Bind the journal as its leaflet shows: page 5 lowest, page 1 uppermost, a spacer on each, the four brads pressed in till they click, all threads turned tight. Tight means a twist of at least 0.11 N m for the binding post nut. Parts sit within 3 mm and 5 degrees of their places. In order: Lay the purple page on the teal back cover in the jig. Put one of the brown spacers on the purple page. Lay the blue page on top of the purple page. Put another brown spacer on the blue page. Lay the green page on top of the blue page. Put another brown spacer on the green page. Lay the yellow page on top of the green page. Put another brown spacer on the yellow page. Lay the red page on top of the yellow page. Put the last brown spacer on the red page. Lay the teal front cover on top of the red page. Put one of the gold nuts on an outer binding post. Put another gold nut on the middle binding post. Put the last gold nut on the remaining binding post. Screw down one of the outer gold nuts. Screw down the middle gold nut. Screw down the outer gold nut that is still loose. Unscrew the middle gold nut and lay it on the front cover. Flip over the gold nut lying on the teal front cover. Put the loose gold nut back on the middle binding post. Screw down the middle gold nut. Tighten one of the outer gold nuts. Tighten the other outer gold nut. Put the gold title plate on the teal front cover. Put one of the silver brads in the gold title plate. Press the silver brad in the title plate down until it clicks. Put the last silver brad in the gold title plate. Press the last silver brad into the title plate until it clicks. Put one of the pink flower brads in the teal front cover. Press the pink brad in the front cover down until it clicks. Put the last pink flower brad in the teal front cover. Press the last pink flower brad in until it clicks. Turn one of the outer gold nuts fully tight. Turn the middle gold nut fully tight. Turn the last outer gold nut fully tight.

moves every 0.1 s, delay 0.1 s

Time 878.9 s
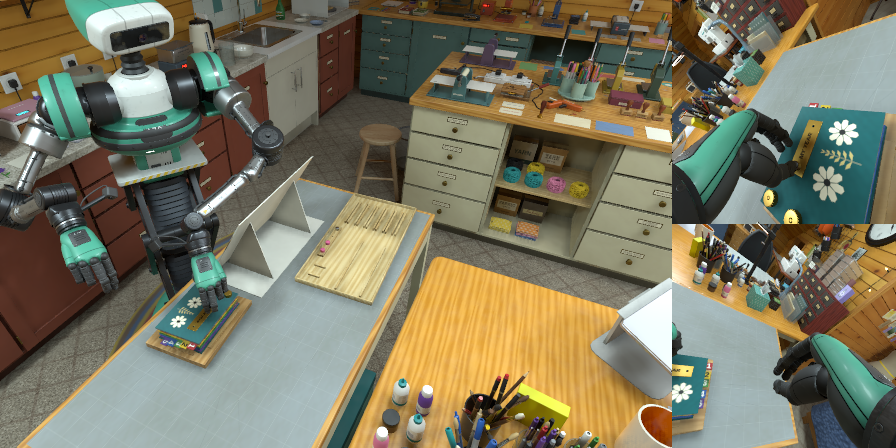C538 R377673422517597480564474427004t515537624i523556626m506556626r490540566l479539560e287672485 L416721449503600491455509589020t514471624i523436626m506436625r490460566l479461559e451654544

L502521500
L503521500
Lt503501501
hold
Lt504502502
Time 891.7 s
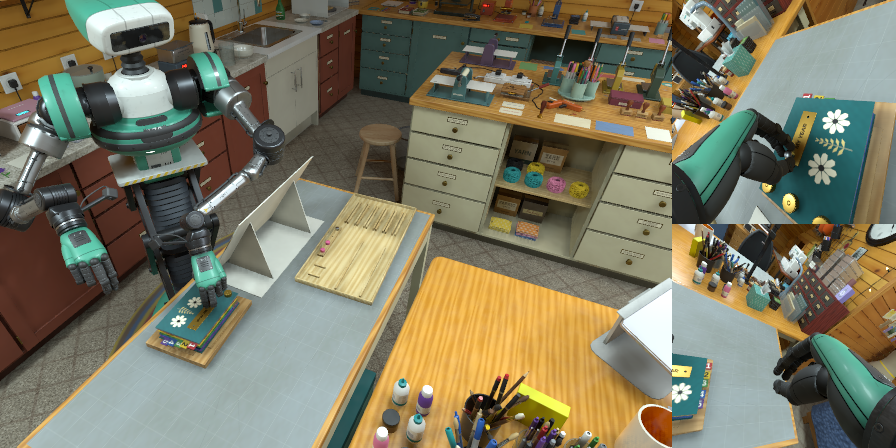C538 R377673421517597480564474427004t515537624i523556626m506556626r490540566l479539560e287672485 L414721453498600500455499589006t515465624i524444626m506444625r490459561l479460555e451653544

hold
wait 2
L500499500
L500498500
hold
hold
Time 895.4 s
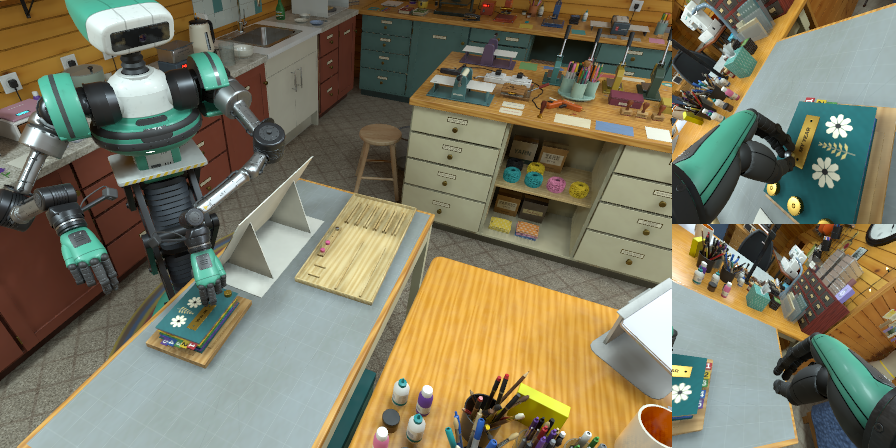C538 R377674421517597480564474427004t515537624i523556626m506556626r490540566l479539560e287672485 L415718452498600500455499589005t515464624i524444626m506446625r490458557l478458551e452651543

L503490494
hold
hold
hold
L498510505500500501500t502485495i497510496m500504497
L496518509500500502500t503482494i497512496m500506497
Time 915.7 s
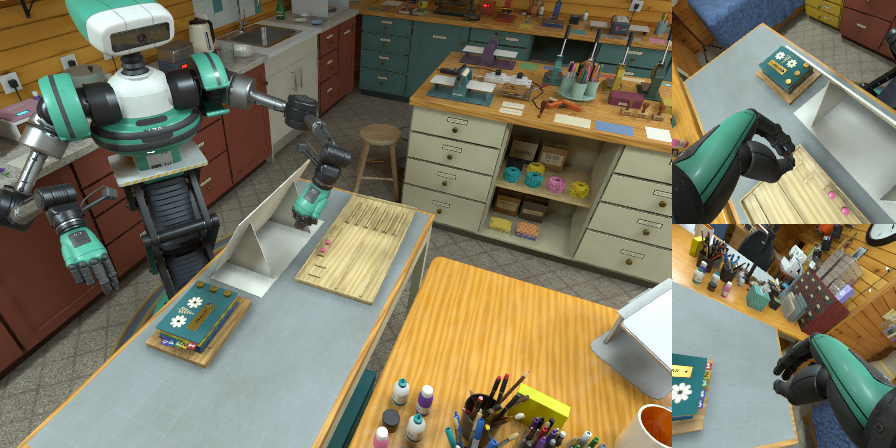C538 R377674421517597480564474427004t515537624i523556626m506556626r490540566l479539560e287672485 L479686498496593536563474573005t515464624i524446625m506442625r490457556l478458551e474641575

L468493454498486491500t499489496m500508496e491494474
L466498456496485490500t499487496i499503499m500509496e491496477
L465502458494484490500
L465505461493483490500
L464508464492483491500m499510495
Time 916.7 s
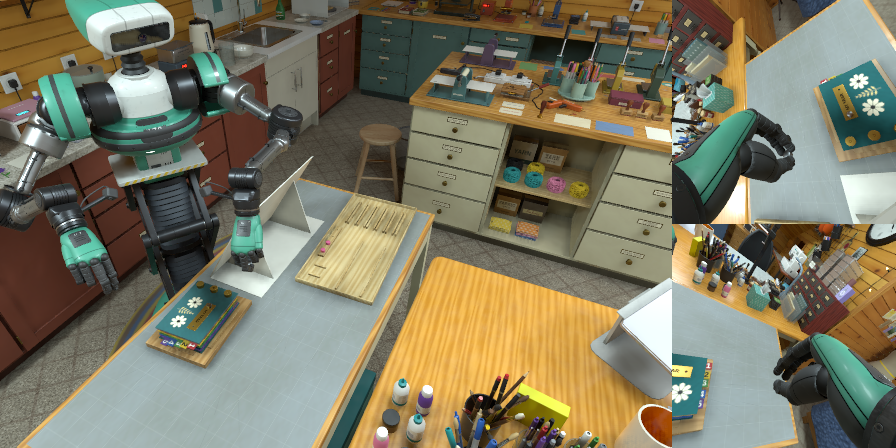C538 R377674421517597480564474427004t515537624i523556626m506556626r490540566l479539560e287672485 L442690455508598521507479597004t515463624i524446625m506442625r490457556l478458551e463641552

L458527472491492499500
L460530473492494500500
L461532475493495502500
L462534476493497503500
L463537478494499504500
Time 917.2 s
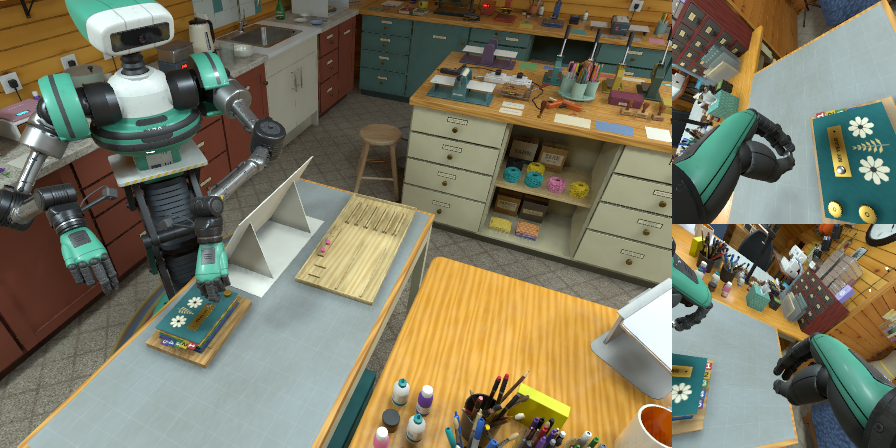C538 R377674421517597480564474427004t515537624i523556626m506556626r490540566l479539560e287672485 L422703441506599508495492600004t515463624i524446625m506442625r490457556l478458551e451647541

L465541480495501505500
L469541483495502505500
L481528489
L493513496
hold
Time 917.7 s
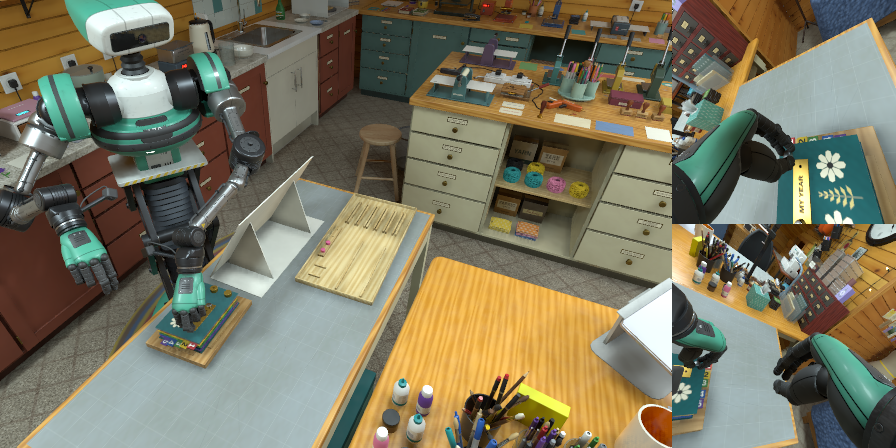C538 R377674421517597480564474427004t515537624i523556626m506556626r490540566l479539560e287672485 L407718432500600500497500600004t515463624i524446625m506442625r490457556l478458551e436656534

Lt498492497i500501499m500508496
hold
hold
L499503507500500501500t499489497m499509496e509498504
L498505514t500488496i499502500
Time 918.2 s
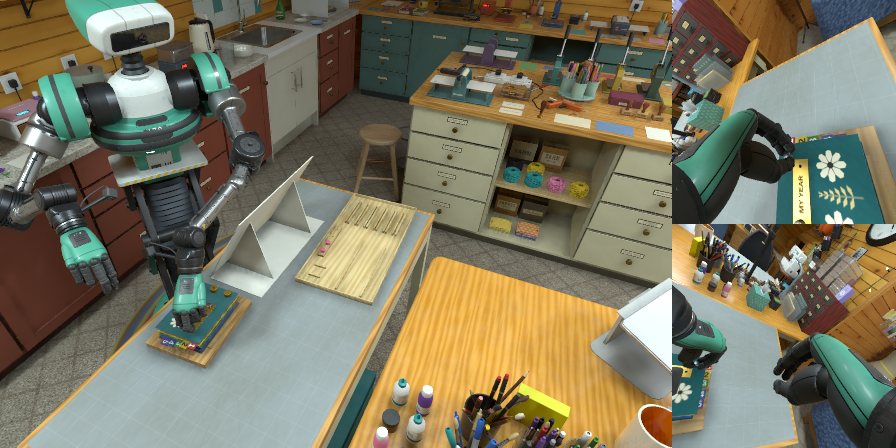C538 R377674421517597480564474427004t515537624i523556626m506556626r490540566l479539560e287672485 L407719432500600500497500600005t514464624i524446625m506442625r490457556l478458551e436656534

L499507512501500501500
L499508506
L499507501
L499507500m500510495
L500506500
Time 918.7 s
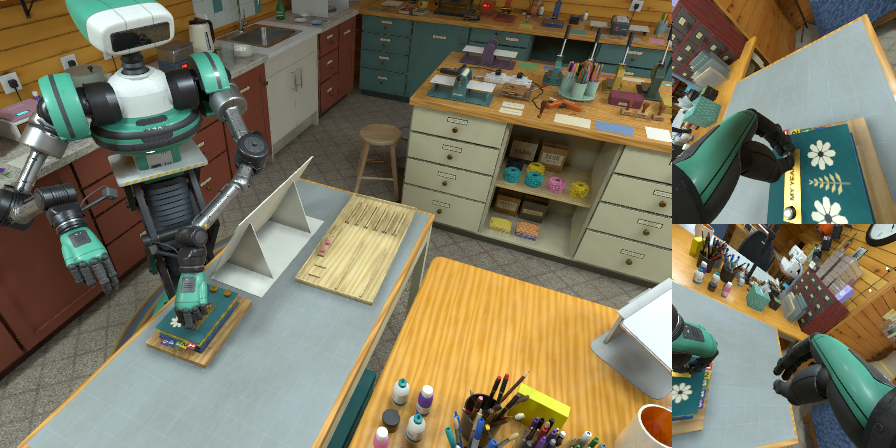C538 R377674421517597480564474427004t515537624i523556626m506556626r490540566l479539560e287672485 L407722436499600501497499600004t515463624i524445626m505442625r490457556l478458551e439657537

L501506501t499488496i499503498
Lt499486495i499504498m500510495
Lt500484494i499504498m500511494
L500505500t500483494
Li499504499
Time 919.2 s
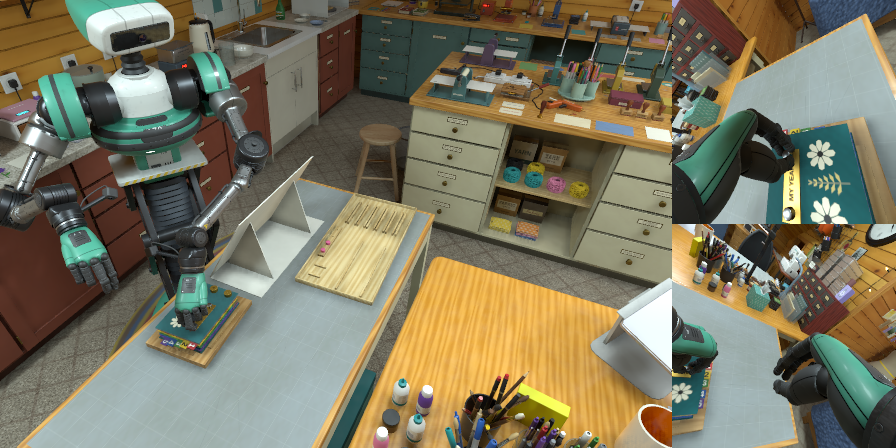C538 R377673421517597480564474427004t515537624i523556626m506556626r490540566l479539560e287672485 L407722436499600501497499600004t514463624i523446625m505443624r490457556l478458551e439657537

Lt500484494m500512495
hold
L501504500
hold
L500504500
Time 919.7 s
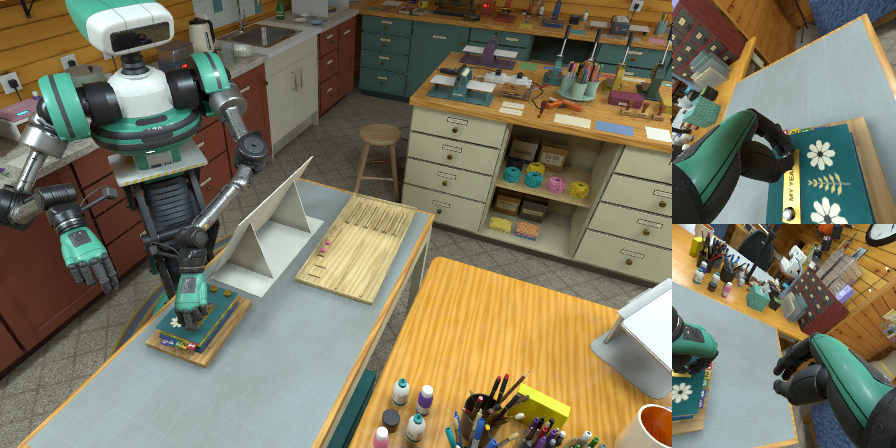C538 R377673421517597480564474427004t515537624i523556626m506556626r490540566l479539560e287672485 L407722435499600501497499600004t514463624i524446625m505442625r490457556l478458551e439657537

L500504500
L501504499
L502504499
L502504499
hold
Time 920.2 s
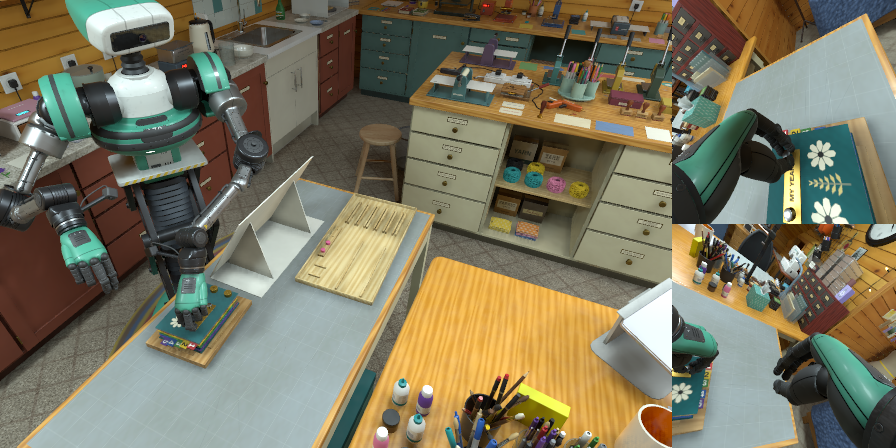C538 R377673421517597480564474427004t515537624i523556626m506556626r490540566l479539560e287672485 L407722435499600501497499600004t515463624i524446625m505443625r490457556l478458551e438657537

L502504500
hold
hold
L501504501
hold
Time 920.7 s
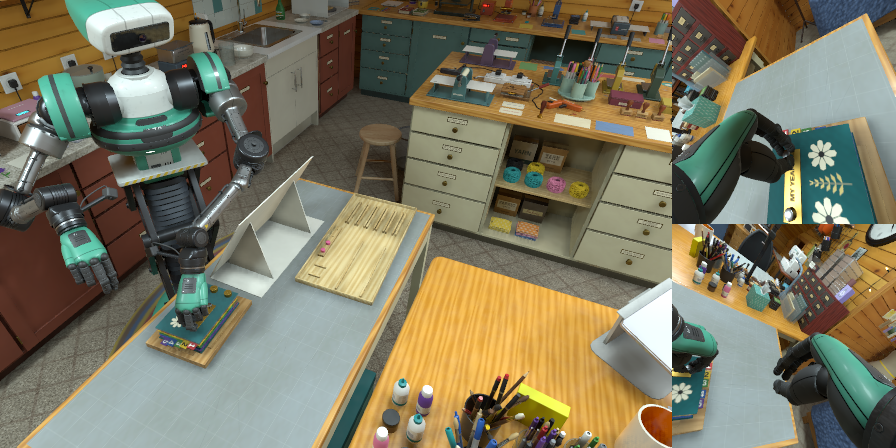C538 R377673421517597480564474427004t515537624i523556626m506556626r490540566l479539560e287672485 L407722435499600501497499600004t515463624i524446625m505443625r490457556l478458551e439657537

L500504501
L500504502
L499504502
hold
L498504501t499484494m500513493
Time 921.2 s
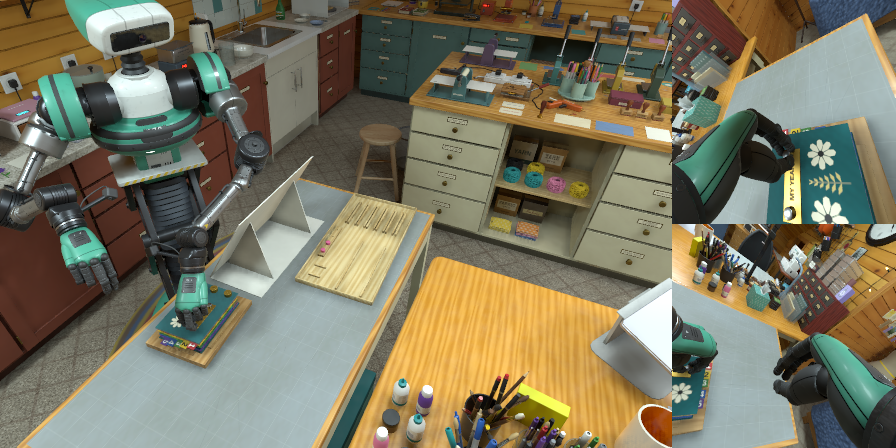C538 R377674421517597480564474427004t515537624i523556626m506556626r490540566l479539560e287672485 L407722436499600501497499600004t514463624i524446625m505442625r490457556l478458551e439657537

L498504502
L497504501m500512494
Lm499513493
Lt500486495i500503499m499512494
Lt500488496i500502499
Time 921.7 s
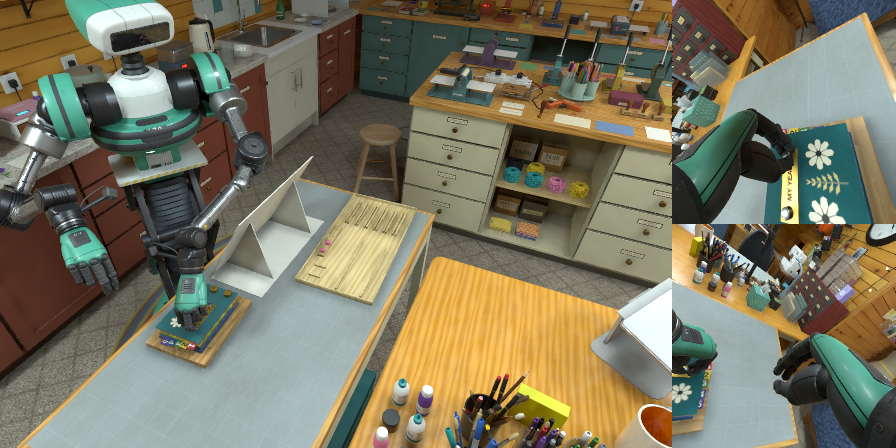C538 R377674421517597480564474427004t515537624i523556626m506556626r490540566l479539560e287672485 L406723436499600501497499600004t513463624i524446625m506442625r490457556l478458551e438658537

Lt500490497m500511495
L500502499t500488496m500512494
Lt501486495
L501501499t501487496
L501501499t501489497i499500500m500511495
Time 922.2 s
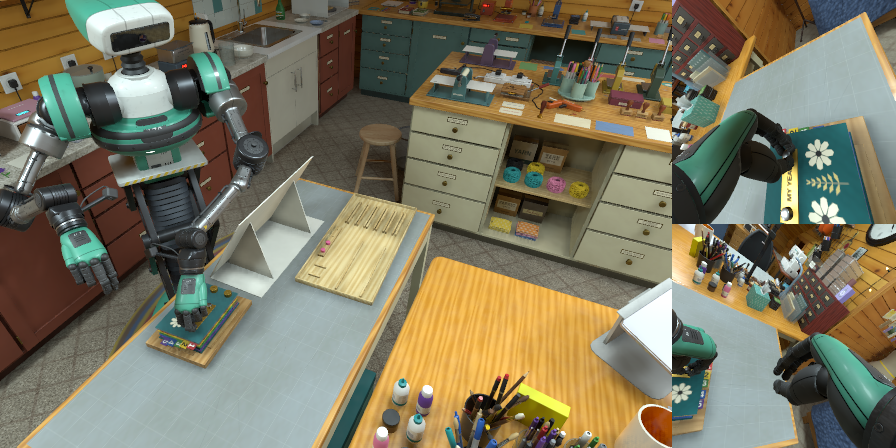C538 R377674421517597480564474427004t515537624i523556626m506556626r490540566l479539560e287672485 L406723436499600501497499600004t514463624i524447625m506442625r490457556l478458551e438658537

hold
L501502500m499510495
Lt500488496i500501500
Li500502499
hold
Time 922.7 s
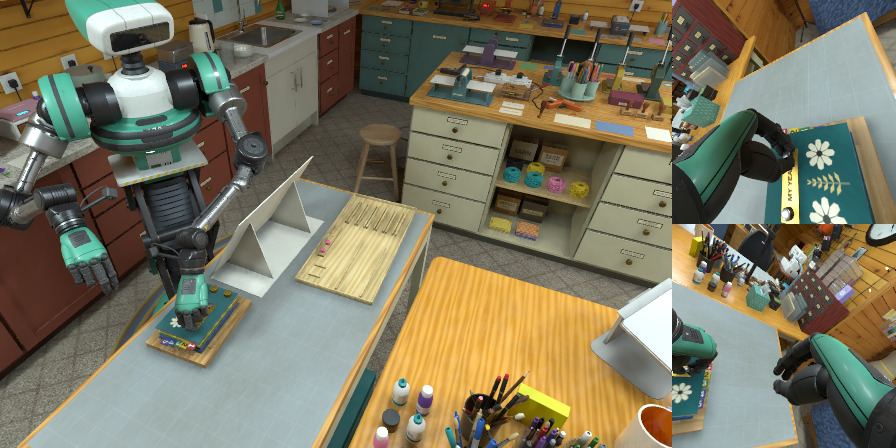C538 R377673421517597480564474427004t515537624i523556626m506556626r490540566l479539560e287672485 L407723436499600501497499600005t514464624i524446625m505443625r490457556l478458551e438658537

hold
hold
hold
Lt500491497i500501500m500507497
L500501500t500497499m500503499
Lt500501500i500499500m500499500
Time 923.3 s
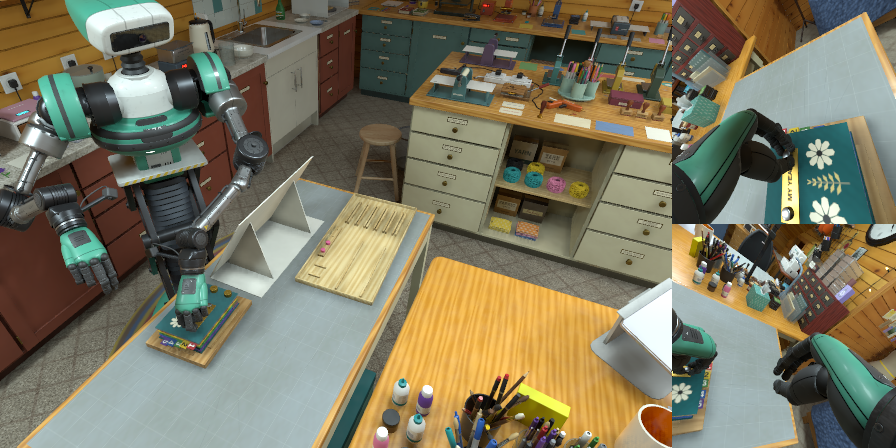C538 R377674421517597480564474427004t515537624i523556626m506556626r490540566l479539560e287672485 L407723436499600501497499600005t515464624i524446625m505443625r490457556l478458551e438658537

Lt500501500m500499500
Lt500502500i500498500m500498500
Lt500502500i500497500m500498500
Lt500505500i500492500m500494500r500501501l500501501
Lr500500503
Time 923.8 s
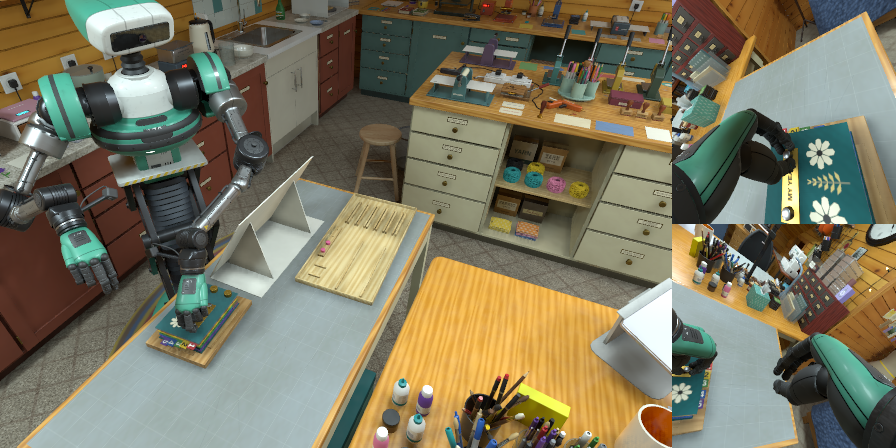C538 R377674421517597480564474427004t515537624i523556626m506556626r490540566l479539560e287672485 L407723436499600501497499600011t515467624i524443625m505440625r490457556l478458551e438658537

Lm501498500r500501504l501502505
Lr500503504l501501504
L500500500r500502506l501502504
L500495500r500500504l501502503
L501490500r500499503
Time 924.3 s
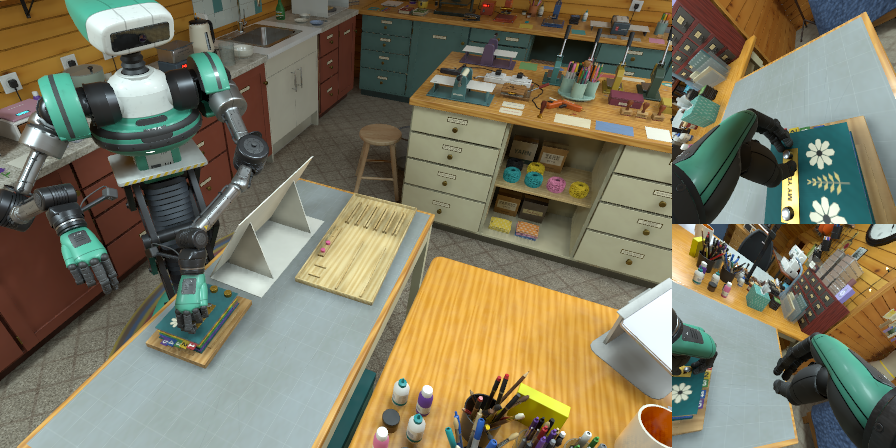C538 R377674421517597480564474427004t515537624i523556626m506556626r490540566l479539560e287672485 L407723436499600501497499600019t515470624i524436625m506436625r490460563l479461556e438658537

L501491499i499500500r500500502l500500502
L501497500
hold
Lr500500501l500499501
hold
L500501497497500500500
L500500490492500500500
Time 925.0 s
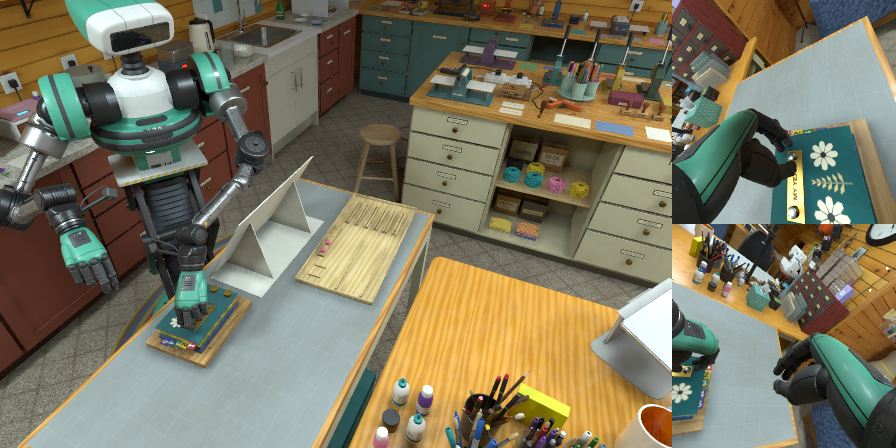C538 R377674421517597480564474427004t515537624i523556626m506556626r490540566l479539560e287672485 L407720435499600501497499600019t515471624i523436625m506437625r490460566l479461559e439657537

L500502489490500500500
L500505492
L500509497497500500500
L500511499
L501515500t501498499
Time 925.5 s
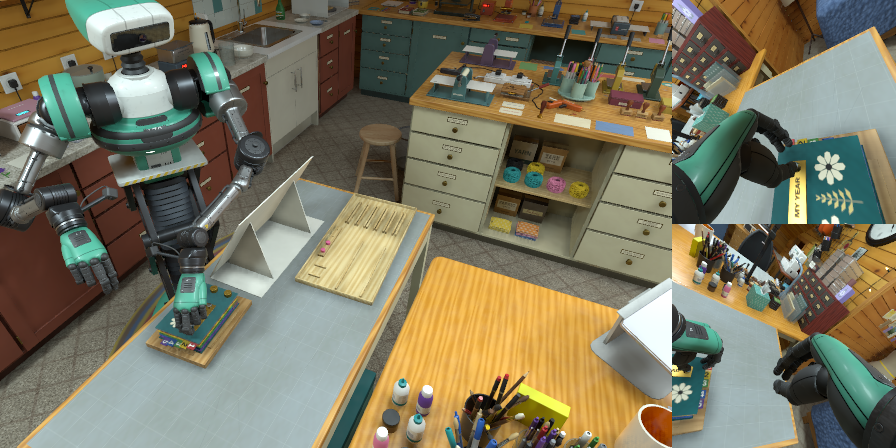C538 R377673421517597480564474427004t515537624i523556626m506556626r490540566l479539560e287672485 L407720431499600490497510599021t514472625i523436625m506437625r490460566l479461559e439658537

L501518500
L502519500t502497500
L502519499
Lt503496501
Lt504496501
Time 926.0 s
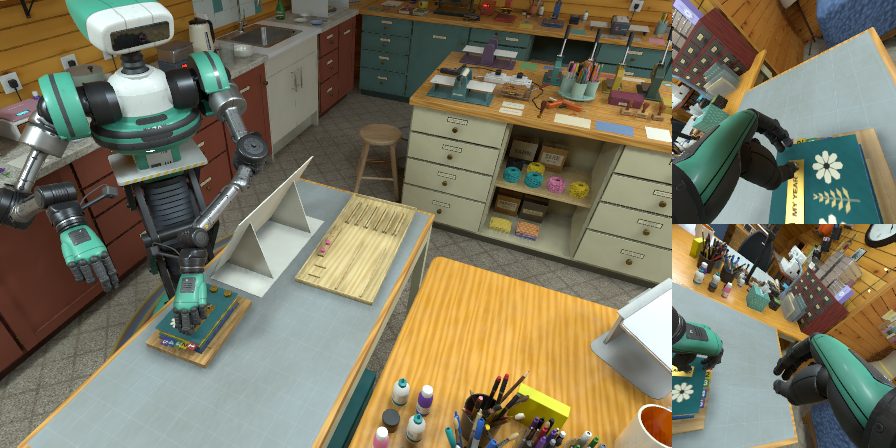C538 R377673422517596480564474428004t515537624i523556626m506556626r490540566l479539560e287672485 L407721432498599490497510599021t513472624i523436625m506437625r490460566l479461559e438659537

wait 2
Lt505496500
L502517499
L502509499
L502500499501500500500t505496500e507495501
L501499505505500500500e507492499
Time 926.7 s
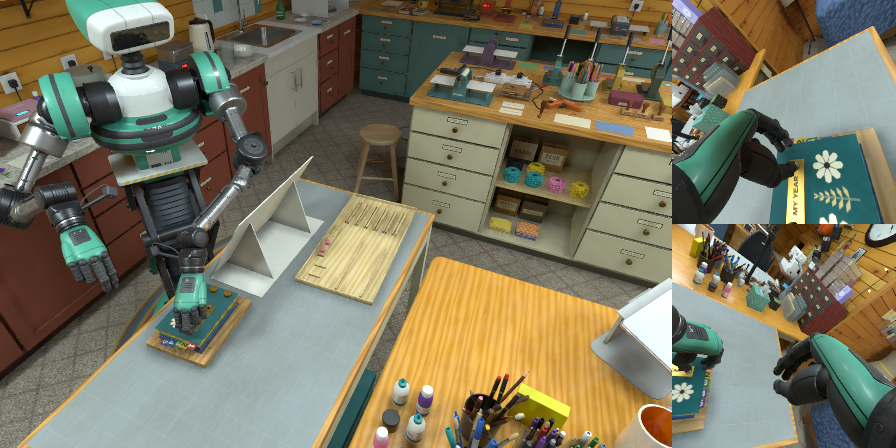C538 R377673422517597480564474428004t515537624i523556626m506556626r490540566l479539560e287672485 L407720432499600491497509600019t514470624i523436625m506437625r490460566l479461559e438659537

L500500511509500500500
L499499511508500500500t500499500
Lt498502500
Lt497503500
hold
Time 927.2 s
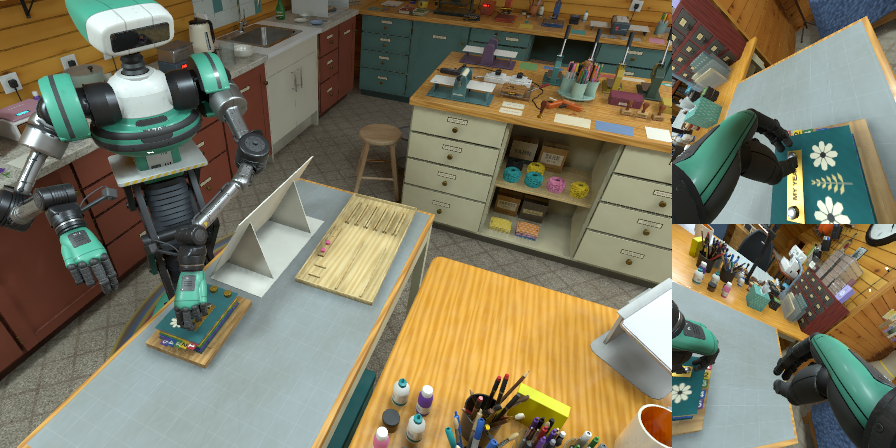C538 R377673421517597480564474427004t515537624i523556626m506556626r490540566l479539560e287672485 L407720436499600501497499600016t518467624i523436625m506437625r490460566l479461559e440656537

hold
hold
L500505500t499501500i500499500m500498500
L500509501
L500511501
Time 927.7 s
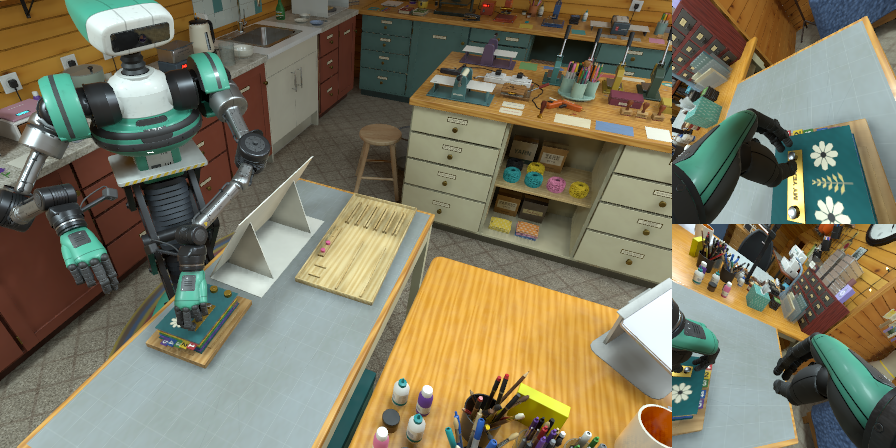C538 R377674421517597480564474427004t515537624i523556626m506556626r490540566l479539560e287672485 L407720435499600501497499600019t515470624i523436625m506436625r490460566l479461559e440656537

L500509500
L500506500
hold
hold
Lt500497500i500502500m500502500
Lt500495500i500504500m500504500
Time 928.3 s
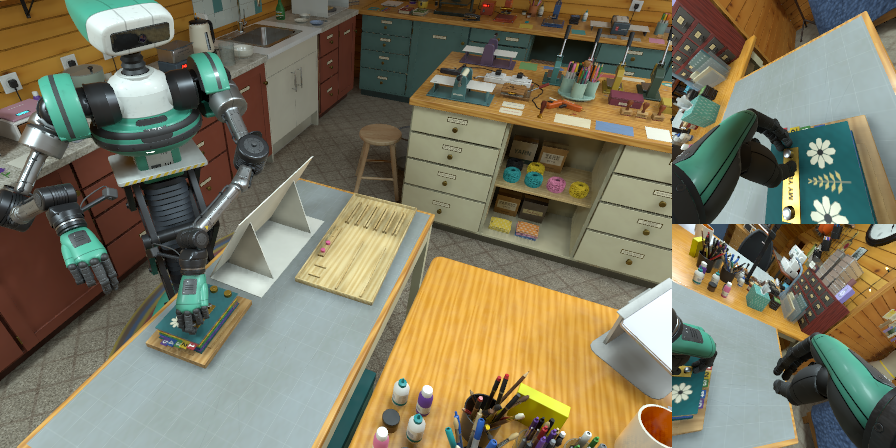C538 R377673421517597480564474427004t515537624i523556626m506556626r490540566l479539560e287672485 L407723436499600501497499600021t515471624i523435625m506435625r490460566l479461559e439658537

Lm500504500
Lt500495500i500504500m500504500
Lt500495500i500504500m500504500
Lt500495500i500504500m500504500
Lt500494499i500504500m500505500
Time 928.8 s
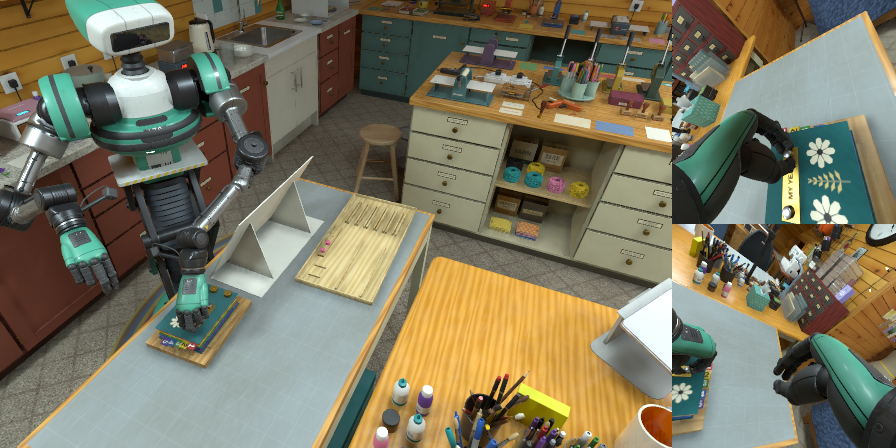C538 R377673421517597480564474427004t515537624i523556626m506556626r490540566l479539560e287672485 L407723436499600501497499600010t515466625i523441625m506440625r490460566l479461559e439658537

Lt501497499i500501500m500501500
Lt501496498r500500499l500500499
Lr500500498
Lt500497499l500500498
Lr500500498
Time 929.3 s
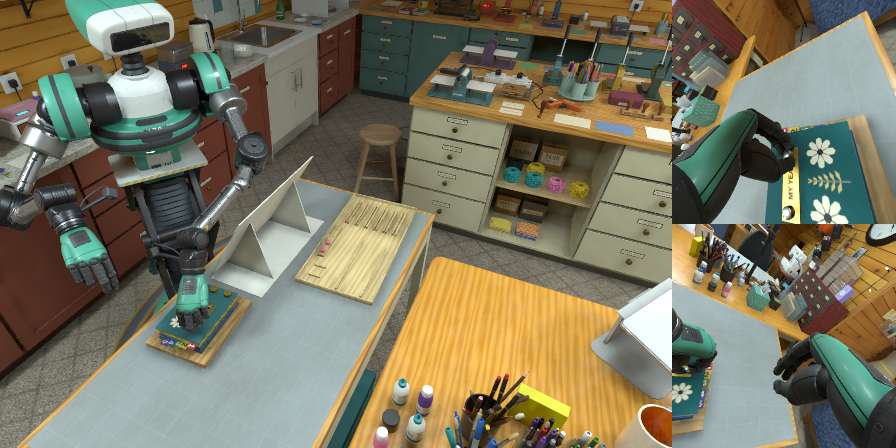C538 R377674421517597480564474427004t515537624i523556626m506556626r490540566l479539560e287672485 L407723436499600501497499600008t515464624i524442626m506442625r490460565l478461559e439658537

hold
hold
L500501500
L500500500
L500499499
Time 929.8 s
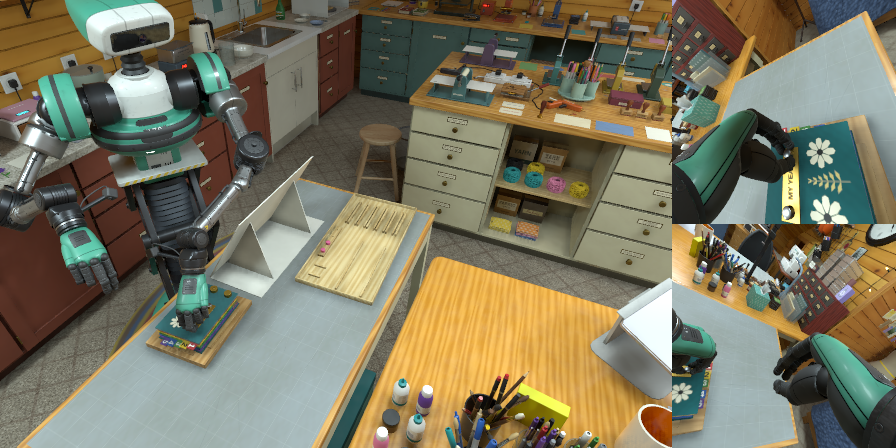C538 R377674421517597480564474427004t515537624i523556626m506556626r490540566l479539560e287672485 L407723436499600501497499600008t515464624i524442626m506441625r490460563l478461557e439658537

L500498499
hold
hold
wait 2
Lt500496499i499502499m500502499
L500500500t501492498i499504498m500504498r500500499l501499499
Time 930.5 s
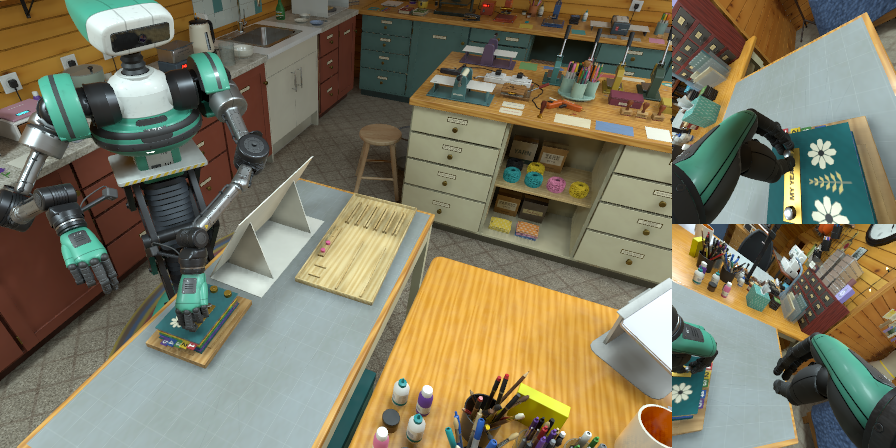C538 R377674421517597480564474427004t515537624i523556626m506556626r490540566l479539560e287672485 L407722435499600501497499600008t515464624i524442626m506441626r490460563l478461557e439657537

L500496500t501488497i499506498m499506497r500500497l501499498
L500491500l501499498
L500484500r500500497l500500498
L500480500r500500497l500500498
L500485500l500500498
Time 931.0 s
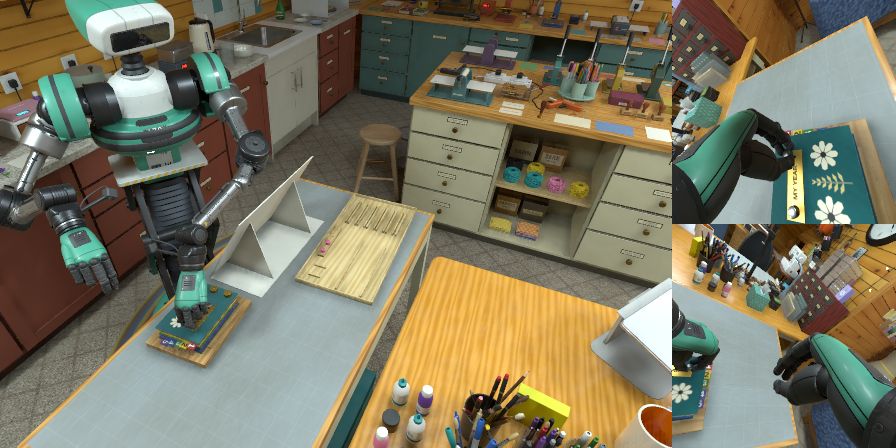C538 R377674421517597480564474427004t515537624i523556626m506556626r490540566l479539560e287672485 L407719436499600501497499600006t515462624i524442625m506442625r490460561l479460555e440656537

Lr500499497l500499498
hold
L500501500
Lr499499499l500499499
L500505500t501488496i499507498m500507497
L499514501i499507497r499499499
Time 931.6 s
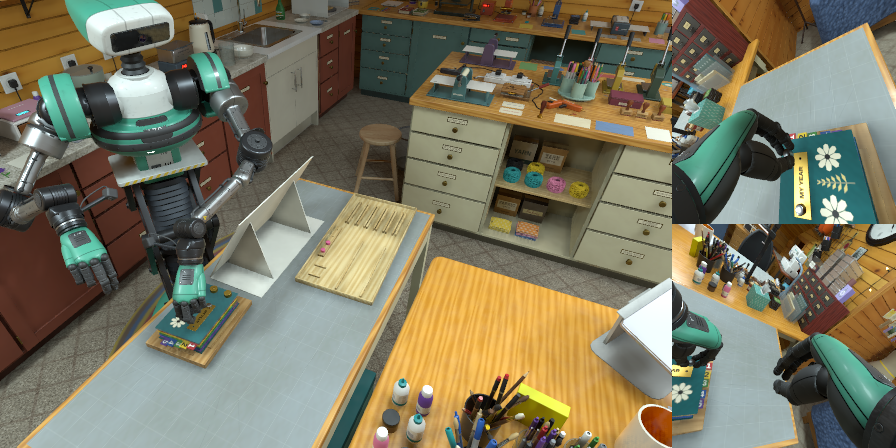C538 R377674421517597480564474427004t515537624i523556626m506556626r490540566l479539560e287672485 L407714436499600501497499600005t515462624i524442625m506442625r490459557l478459552e441655537

L499520501t501487495i498508497m500508497r500499499l500500499
L500518501t501486495
L500512500i498507498m500507497
L500509500
L500507500
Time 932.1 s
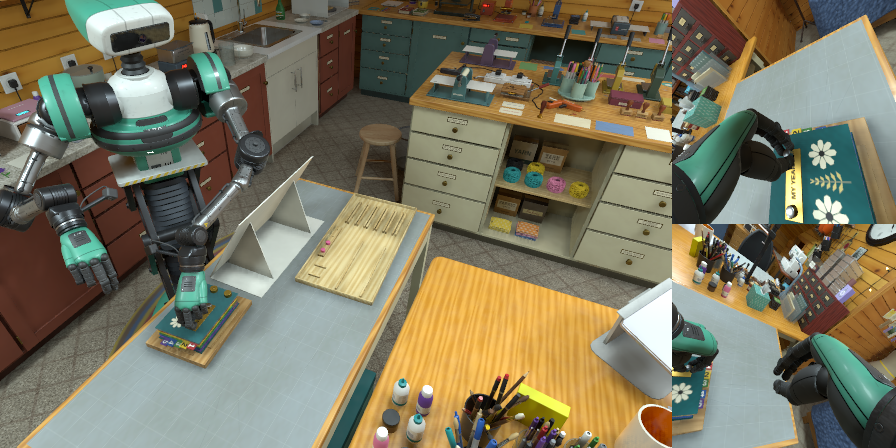C538 R377674421517597480564474427004t515537624i523556626m506556626r490540566l479539560e287672485 L407721436499600501497499600005t515462624i523443625m506442625r490457556l478458551e439657537

L500505500
L500504500
hold
hold
hold
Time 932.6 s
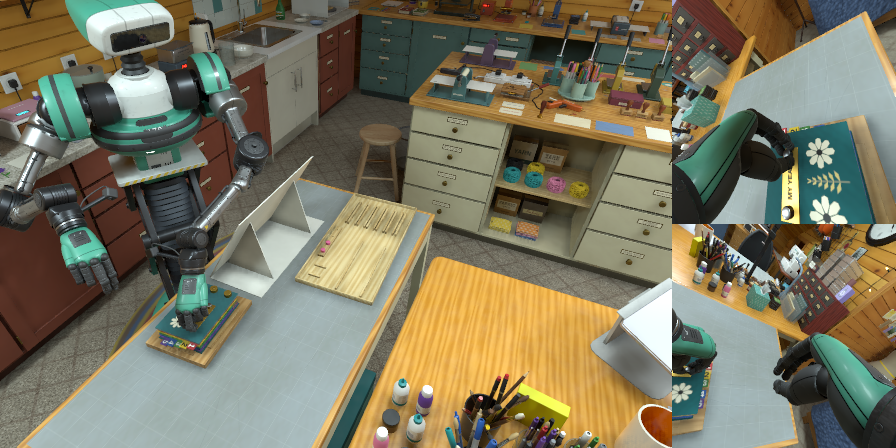C538 R377673421517597480564474427004t515537624i523556626m506556626r490540566l479539560e287672485 L407723436499600501497499600005t515462624i523443625m506442625r490457556l478458551e438658537

Lt500490497i499505498m500505498
Lt500496499i500502499m500502499
Lt500501500i500499500m500499500
Lt500501500i500499500m500499500
Lt500502500i500498500m500498500
Lt500502500i500497500m500498500
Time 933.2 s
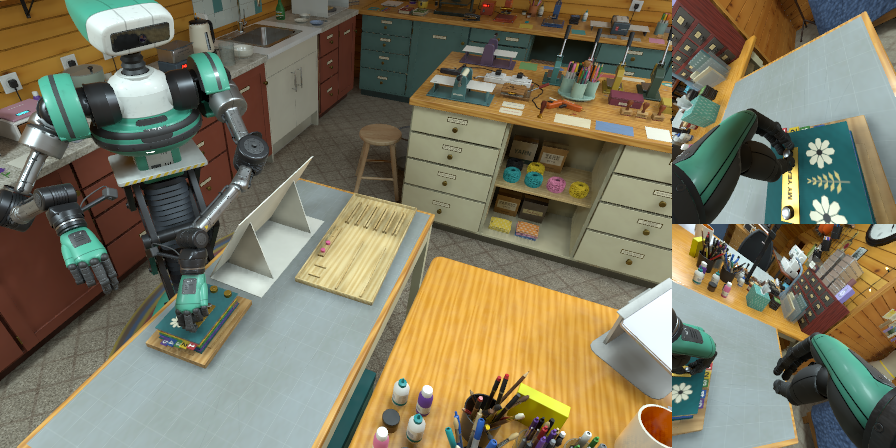C538 R377674421517597480564474427004t515537624i523556626m506556626r490540566l479539560e287672485 L407723436499600501497499600008t514464625i524442625m506441625r490457556l478458551e438658537

Lt500507500i500494500m500494500r500501502l500501501
Lt501507500r500503503
Lt501507500i500497500m500497500r500502506l501502505
Lt501505500r500501504l501501504
L500500500r500500503l501502504
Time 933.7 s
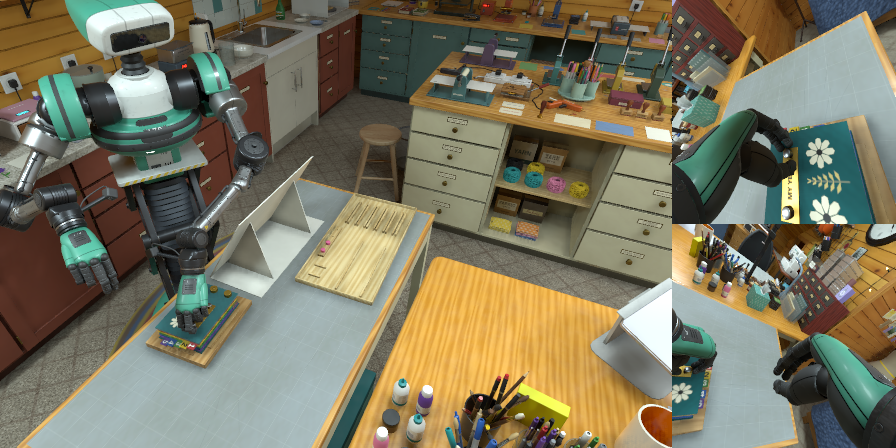C538 R377674421517597480564474427004t515537624i523556626m506556626r490540566l479539560e287672485 L407723436499600501497499600020t515470624i524436625m506435625r490460559l478460553e438658537

L500495500r500500502l501501504
L501489499t500498500r500500502e506491499
L501490499m500501500r500500502l500499503
Lr500500502l500500501
Lr500500502l500500501
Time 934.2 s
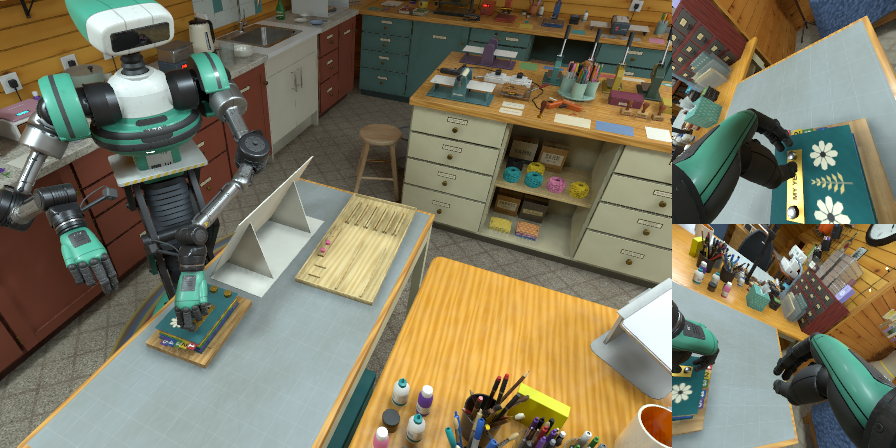C538 R377673421517597480564474427004t515537624i523556626m506556626r490540566l479539560e287672485 L407720435499600501497499600021t515472624i524436625m506435625r490460564l479461559e440656537

Lr500500502
hold
L500501496497500500500
L500500489492500500500
L500502487490500500500
L500505491493500500500
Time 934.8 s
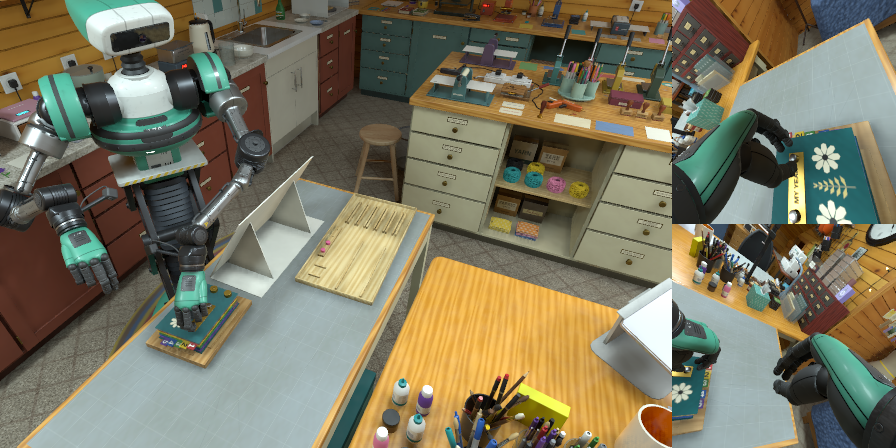C538 R377674421517597480564474427004t515537624i523556626m506556626r490540566l479539560e287672485 L407719434499600497497503600020t516471624i524436625m506436625r490460566l479461560e439657537

L499509497
L499511499t500499500
L500515500t500498500
L500519500t501498500
L501520499t502497500
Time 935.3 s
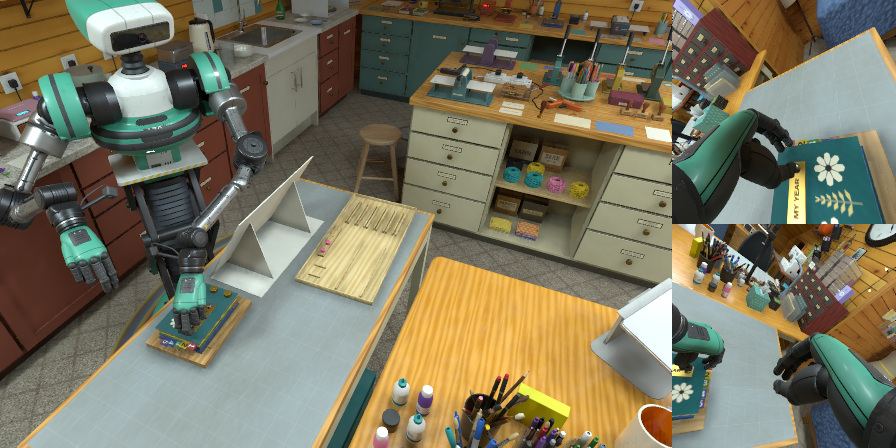C538 R377673422517597480564474428004t515537624i523556626m506556626r490540566l479539560e287672485 L407720431499600490497510599021t514472624i524436625m506436625r490460566l479461560e438658537

hold
Lt504497501
L503519499t505497501
Lt506496501
hold
Lt507496500
L502519499
L503513499t507496500
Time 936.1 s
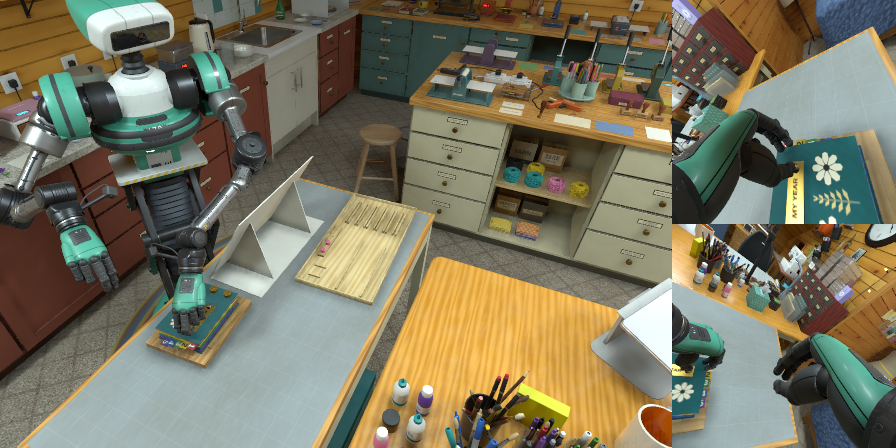C538 R377673422517596480564474428004t515537624i523556626m506556626r490540566l479539560e287672485 L406720431499600491497509600020t512471625i524436625m506436625r490460566l479461560e437658536

L503507499t508496500
L502502500501500501500
L501499503503500501500
L499498508505500500500t505497499
L499499512507500500500t500500499
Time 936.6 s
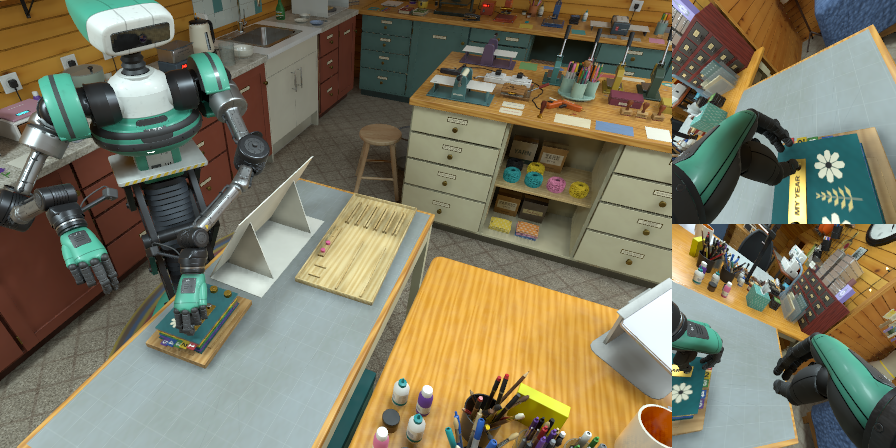C538 R377674421517597480564474427004t515537624i523556626m506556626r490540566l479539560e287672485 L407720432498600494497506600017t519468625i524436625m506436625r490460566l479461560e439658537

L499501510506500500500t496502500
Lt495503500
hold
hold
L500501500
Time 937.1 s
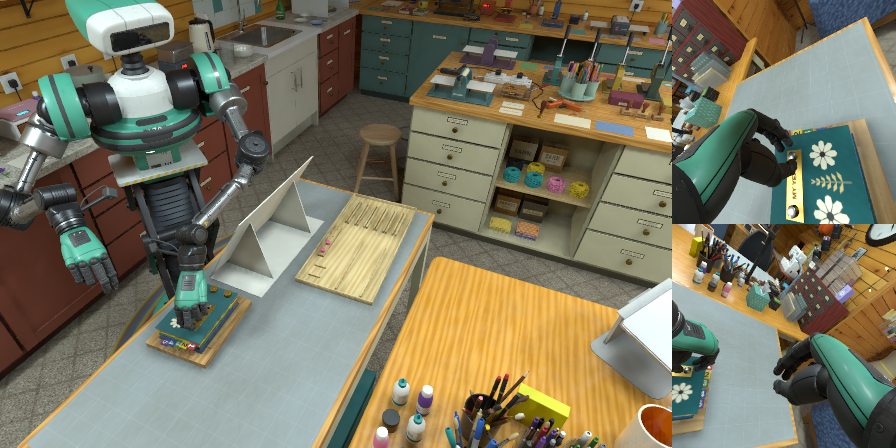C538 R377673421517597480564474427004t515537624i523556626m506556626r490540566l479539560e287672485 L407720436499600501497499600019t516470624i524436625m506436625r490460566l479461560e440657537

L500503500t499501500i500499500m500499500
L500507500
L500510500
L500510500
L500507500
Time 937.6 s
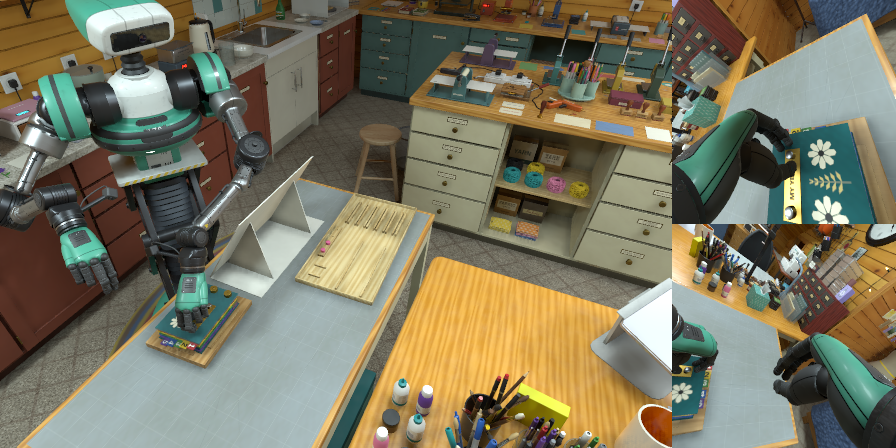C538 R377673421517597480564474427004t515537624i523556626m506556626r490540566l479539560e287672485 L407722435499600501497499600021t515471624i524435625m506435625r490460566l479461560e439658537

L500504500
hold
Lt500498500i500503500m500502500
Lt500496500i500505500m500505500
Lt500496500i500505500
Lt500496500i500505500m500505500
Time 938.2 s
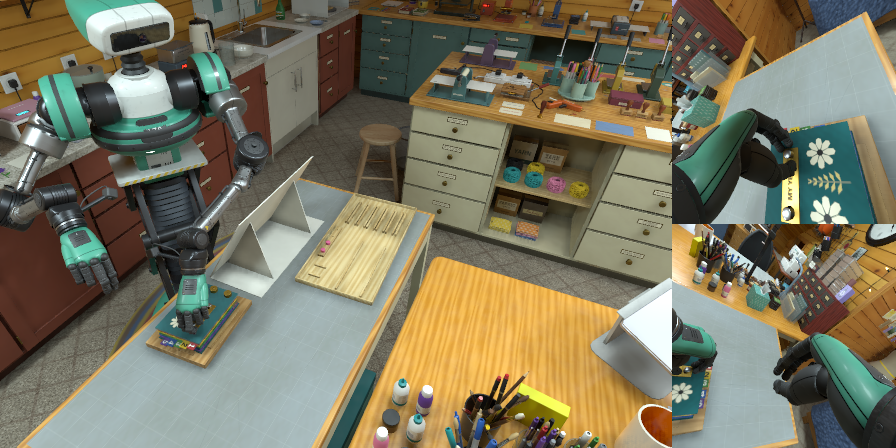C538 R377673421517597480564474427004t515537624i523556626m506556626r490540566l479539560e287672485 L407723435498600501497499600017t515469624i524437625m506438625r490460566l479461560e438658537

Lt500496500i500505500m500505500
Lt500496500i500505500m500505500
Lt500496500i500506500m501500500
Lt500498499i499501499m500501499
Li499500499r500500499l500499499
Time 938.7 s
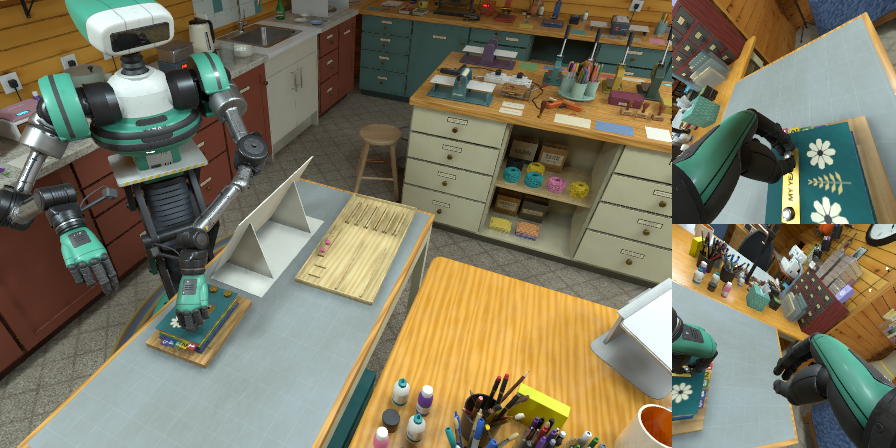C538 R377674421517597480564474427004t515537624i523556626m506556626r490540566l479539560e287672485 L407723435499600501497499600007t515466625i524444626m506443626r490460566l479461560e438658537

L500502500r500500498l500499498
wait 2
L500501500
L500499500
L500498500
Lr500499499
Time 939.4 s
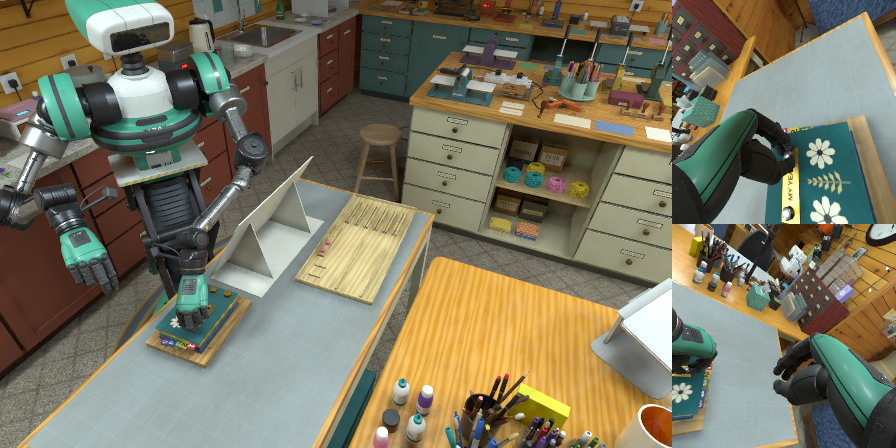C538 R377674421517597480564474427004t515537624i523556626m506556626r490540566l479539560e287672485 L407723435499600501497499600008t515465624i524443625m506442625r490460564l478460558e438658537

L500499500
hold
L500500500
hold
Li500501500
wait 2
Lt501500500
Lt500503500i500497500m500497500r500501501l501500501
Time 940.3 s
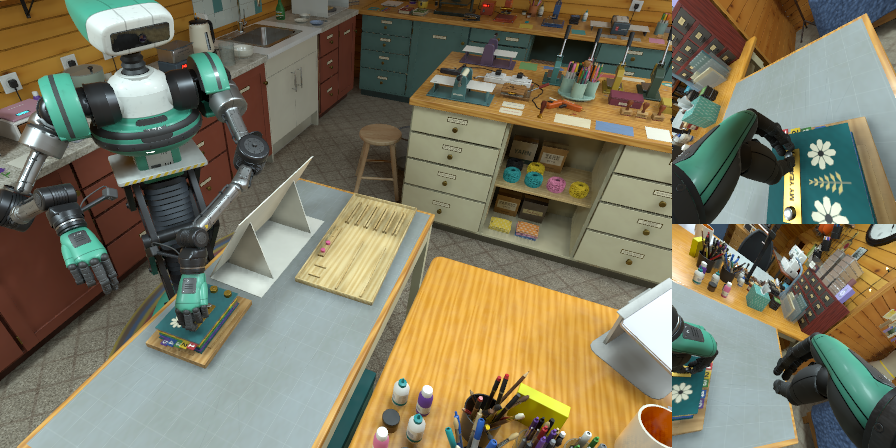C538 R377674421517597480564474427004t515537624i523556626m506556626r490540566l479539560e287672485 L407722435498600501497499600006t515464624i524444625m506443625r490459563l478460558e439658537

Lt500506501i500493500m500493500r500500502l500500501
Lt500506501i500492500m500493501l500500501
Lr500500502l500501501
Lt500502500m500498500
hold
